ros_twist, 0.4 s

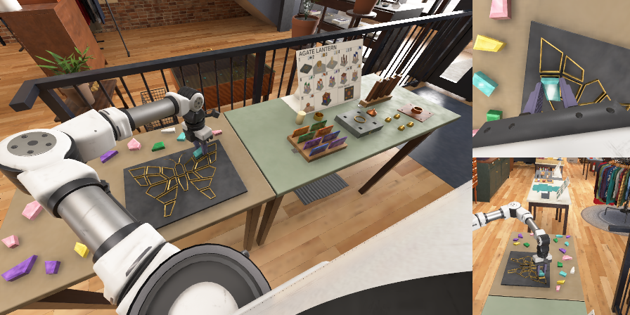R 751 -98 45, 0 0 -100, -88 -47 0, 31. Base. Camera 241 -31 574, 59 -26 -76, -40 -92 0

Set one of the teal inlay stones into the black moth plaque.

twist: {linear: {x: -0.001, y: 0.001, z: -0.026}, angular: {x: 0.00, y: 0.00, z: 0.00}}
gripper: {position: 0.019}
cmd_vel: {linear: {x: 0.000, y: 0.000}, angular: {z: 0.000}}
